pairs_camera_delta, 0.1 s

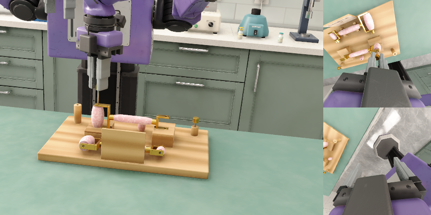R -281 -265 1168, -7 93 35, -67 -30 68, 94. L -143 -55 960, -7 94 35, -82 -25 51, 13. Camera 437, 7 -93 -35

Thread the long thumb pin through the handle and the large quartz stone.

L: position x=-1 y=+7 z=+2 grip=-13
